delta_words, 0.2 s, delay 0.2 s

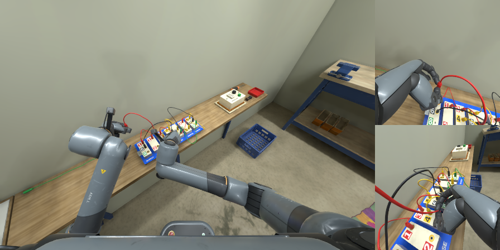R -119 550 402, -58 70 43, 70 16 69, 0, tips 16 38 107, 24 49 107, 6 44 68, -13 40 60. L -265 415 357, 41 70 58, 89 -16 -43, 0, tips 17 -35 108, 25 -56 110, 6 -45 63, -14 -43 57. Base. Head 0 48. Camera 624, 0 74 67, 100 0 0

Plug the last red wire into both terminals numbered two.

R right 1 down 13 away 1 tipaway 0 open 1t503510494i499494496m500500496r500501497 L down 1 away 1t504487493i499512493m500500500r500501500 B500500500
